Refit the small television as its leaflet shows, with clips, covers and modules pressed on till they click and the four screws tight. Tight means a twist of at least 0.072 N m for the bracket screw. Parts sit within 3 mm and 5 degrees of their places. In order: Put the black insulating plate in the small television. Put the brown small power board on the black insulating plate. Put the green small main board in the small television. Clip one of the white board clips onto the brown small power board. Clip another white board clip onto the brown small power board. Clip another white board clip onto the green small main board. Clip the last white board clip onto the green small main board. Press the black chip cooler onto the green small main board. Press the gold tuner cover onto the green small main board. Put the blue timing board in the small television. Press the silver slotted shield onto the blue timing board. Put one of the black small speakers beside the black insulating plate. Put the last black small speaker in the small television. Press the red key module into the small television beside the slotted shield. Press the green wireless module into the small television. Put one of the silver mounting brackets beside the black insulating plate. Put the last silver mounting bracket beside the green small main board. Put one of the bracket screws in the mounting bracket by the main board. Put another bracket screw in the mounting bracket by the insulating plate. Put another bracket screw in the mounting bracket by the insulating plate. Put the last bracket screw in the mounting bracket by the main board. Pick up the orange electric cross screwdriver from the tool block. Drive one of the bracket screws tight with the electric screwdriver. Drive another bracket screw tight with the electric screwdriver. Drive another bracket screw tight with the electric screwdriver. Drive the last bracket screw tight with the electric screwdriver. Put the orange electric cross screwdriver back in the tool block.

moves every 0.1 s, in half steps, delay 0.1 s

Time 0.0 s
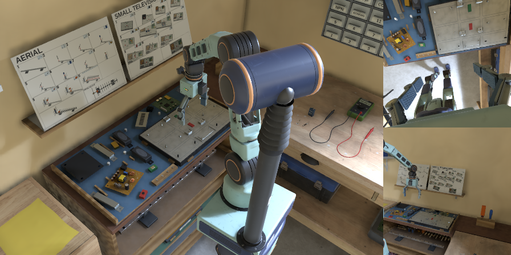C542 R506752545501600500559500581138e533636475

hold
B500499504
B499497515
B499494531
B498491546
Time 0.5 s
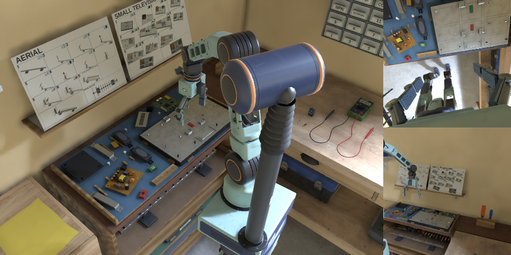C542 R502752543501600500555500584138e532636475

B498488557
B498486565
B498485570
B498485572
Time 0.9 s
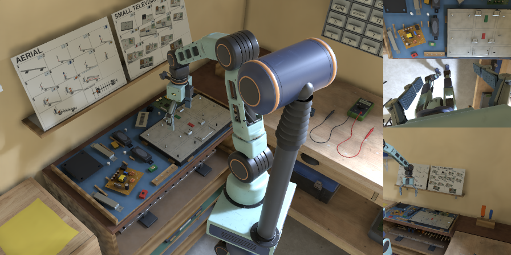C542 R491752538501600500541500591138e532636475

B498486569
B498488563
B498489556
B499491545
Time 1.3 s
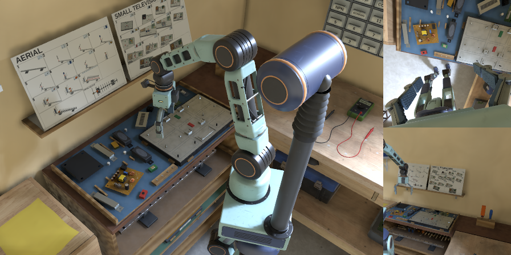C542 R478752528501600500521500598138e530636475

B499494531
B499497514
hold
hold
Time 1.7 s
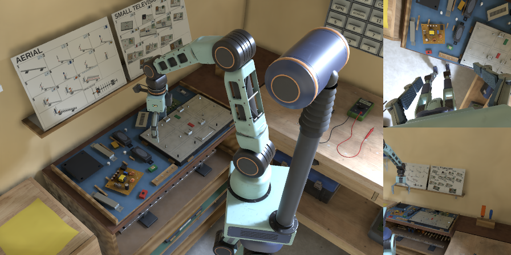C542 R473752523501600500514500599138e530636475

hold
hold
R480510501501504501460
R455524501503508503460
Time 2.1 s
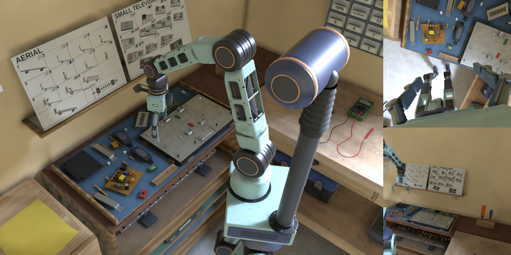C542 R473753524501600500514500599138e530636475

R425540501504512507460
R404552500506516508460
R395556501506518508460
R391558502507518510460
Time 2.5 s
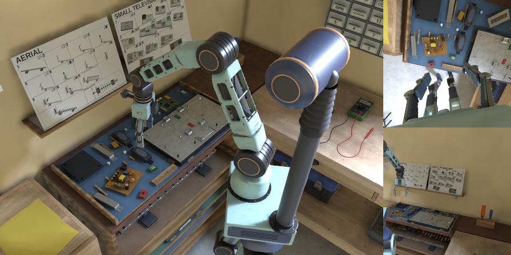C542 R456762524497600504524497597092e519640479

R388558502507518512460
R388558502506518514460
R391556502505520513460
R390558501505520513467
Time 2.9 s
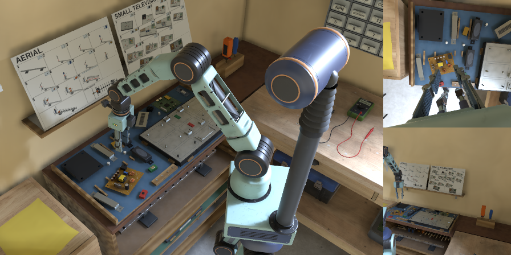C542 R432775524490599509538495592034e501650481

R390558501506518514500
R391556502506518514500
R390556504506518514500
R390558504505518513500
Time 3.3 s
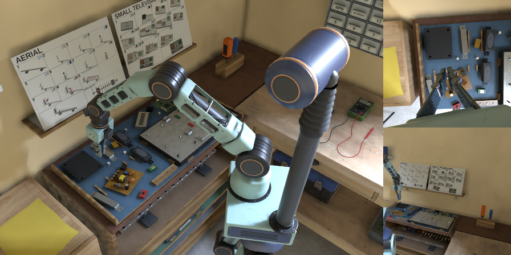C542 R406789525483597515552495585006e481670480

R388558502503518514500
R394554502505518515500
R408548502505514513500
R425538501503512511500
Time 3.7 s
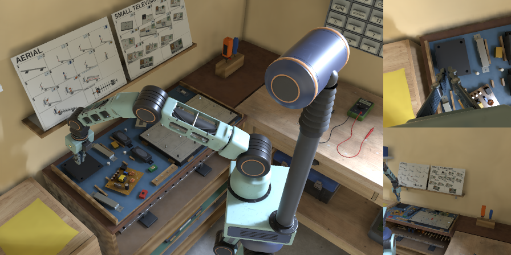C542 R386800525478596520562498578006e471686479

R448526503502508510500
R469514504502504507500
R483506503502502504500
R489504500
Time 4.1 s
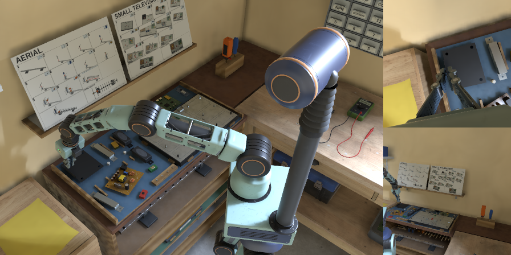C542 R376805526475594522566500575006e466701479

hold
hold
hold
hold
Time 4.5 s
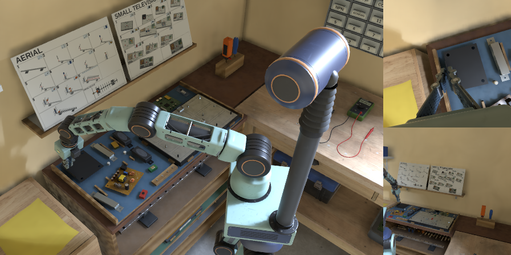C542 R375805525474594523566500575006e466702479

R500500500500502500500
hold
hold
R499518499
R498534496
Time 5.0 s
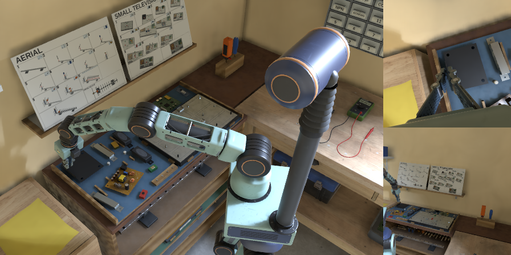C542 R375805525474594523567500575006e466703478

R498540496
R499536499
R500528500
R500520500
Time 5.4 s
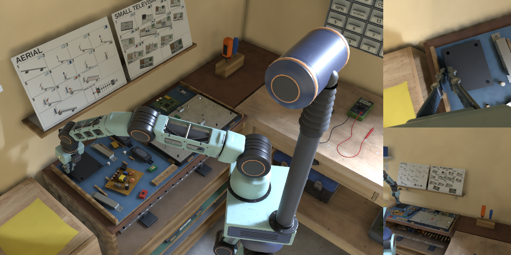C542 R375814525475594523567500574006e465708479

R500510500
hold
hold
R500500500501500499494
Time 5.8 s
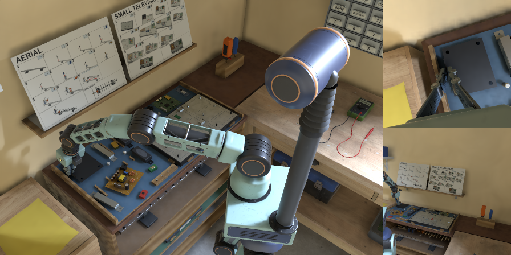C542 R375816525475594523567500574006e465709479

hold
hold
hold
hold
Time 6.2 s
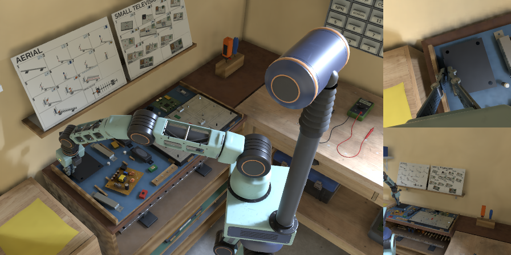C542 R375816525475594523567499574006e465710479

hold
hold
hold
hold
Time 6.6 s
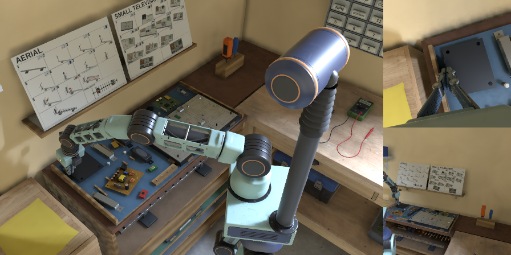C542 R375816525475594523567499574000e465710479

hold
R504480501
R514464508
R546464524
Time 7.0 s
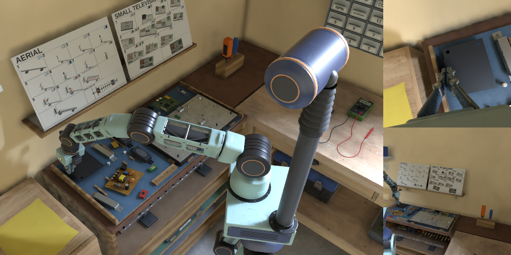C542 R375813525475594523567499575000e465708478

R581480540
R601488551
R608490555
R608492555
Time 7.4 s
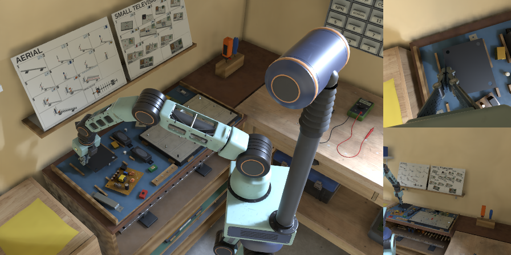C542 R393808534474594523567500575000e470691482

R608492555
R609490556
R606490553
R608492555
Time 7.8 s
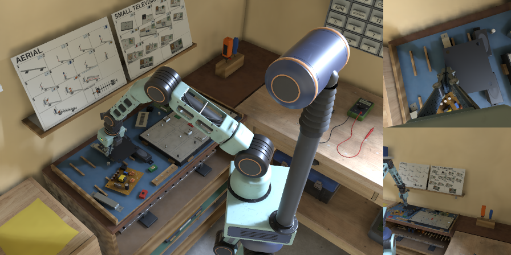C542 R416806545474594523567500575000e480677491

R606492553
R608490555
R608490555
R604492553
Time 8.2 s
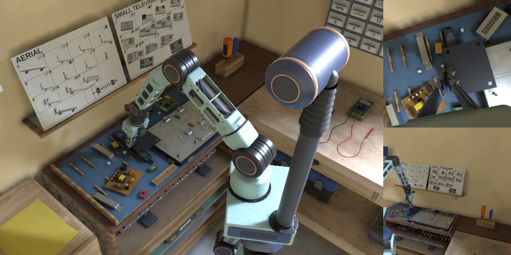C542 R439804557475594523566500575000e494668503

R601492551
R585494544
R563500532
R537508519
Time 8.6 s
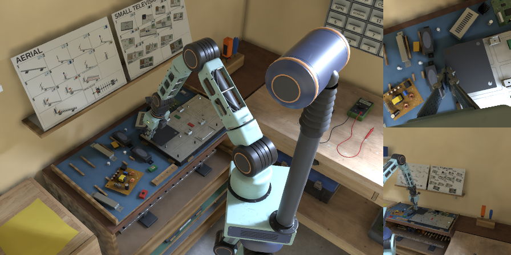C542 R459803567475594523566500575000e509664514

R517512508
R507512504
R501508501
hold
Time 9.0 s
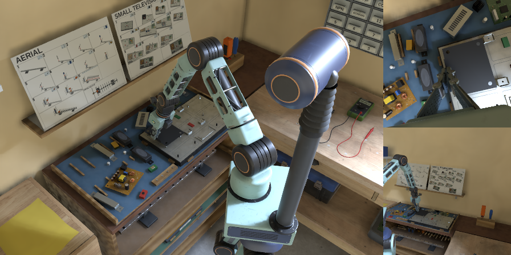C542 R463805568475594522566500575000e513665518

hold
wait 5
R497502500
R497504500500498500500
R499510499
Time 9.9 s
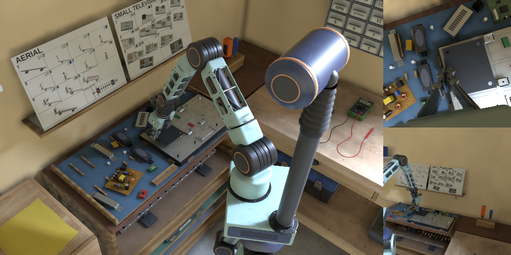C542 R463805568475594523567500575000e512665518

R500516500
R500520500
R500518500
R500516500
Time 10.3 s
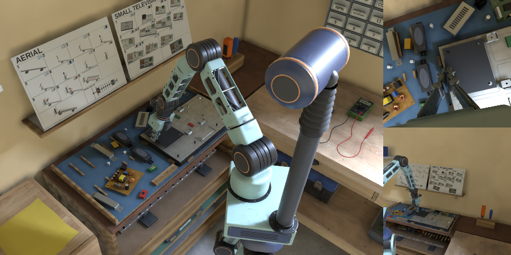C542 R462809568475594522566500575000e511668520

R500514500
R500516500
R500516500
hold
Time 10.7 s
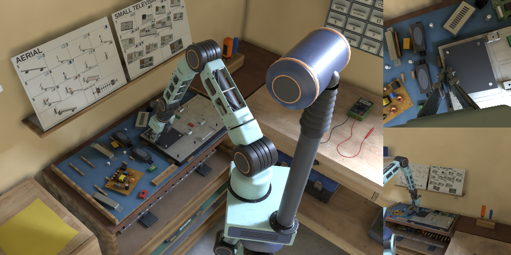C542 R462810568473593524566499575000e511668520

hold
hold
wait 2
R500502500
R500488500
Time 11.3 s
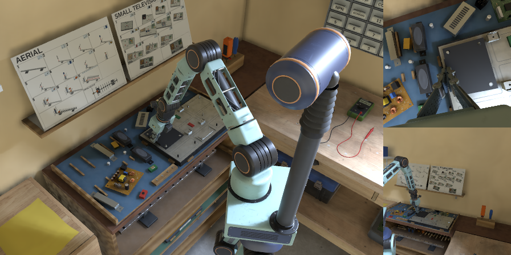C542 R462810568473593524566499575000e511668520

R500478500
R500474500
R501482499
R500492500
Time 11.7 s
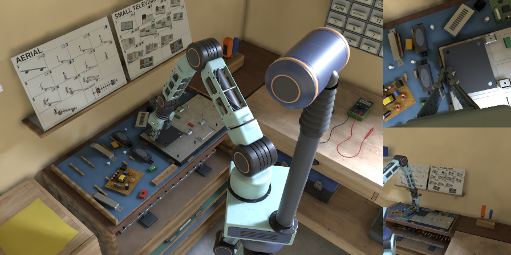C542 R462806568475594522566500575000e512666518

hold
hold
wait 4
R500504500500498500500
R500510500
